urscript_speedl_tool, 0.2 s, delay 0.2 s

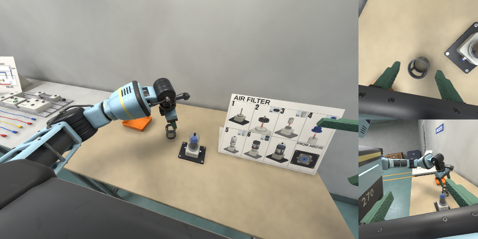R 297 183 127, -94 7 32, 31 -9 94, 110. L -31 413 453, 11 95 30, 20 27 -94, 74. Base. Head 15 42. Camera 1409, 0 67 74, 100 0 0

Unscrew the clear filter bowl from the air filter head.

speedl(in_tool([0.000, 0.000, 0.000, 0.00, 0.00, 0.00]), a=5) # right
rq_move(0) # right
speedl(in_tool([0.081, 0.037, -0.056, -0.22, 0.01, 1.86]), a=5) # left
rq_move(83) # left
set_base([0.000, 0.000, 0.00])
set_head([0.00, 0.00])
